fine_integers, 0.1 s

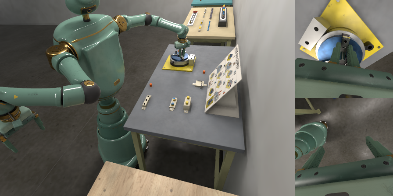R 162 -579 274, 0 0 -100, 0 -100 0, 110. L 367 589 100, 1 0 -100, -76 -65 0, 18. Base. Camera 844 -730 805, -43 65 -63, 87 48 -10
16208,-57920,27412,31413,1,-13,11000,36720,58922,9993,28517,-13160,93,1758,0,0,0

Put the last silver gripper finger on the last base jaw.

16206,-57924,27410,31413,0,-9,11000,36751,58929,9652,28509,-13163,103,0,0,1,-1
